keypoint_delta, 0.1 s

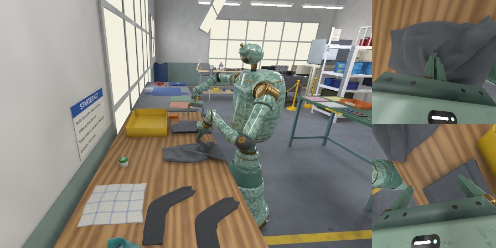R 90 541 1630, -11 90 -42, -97 -1 23, 110. L 102 594 1284, -36 88 31, 93 33 13, 3. Base. Camera 1518, 1 36 93, 100 -2 0

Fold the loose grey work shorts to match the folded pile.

R500500500500500500500500500 L511497474493494512486489510
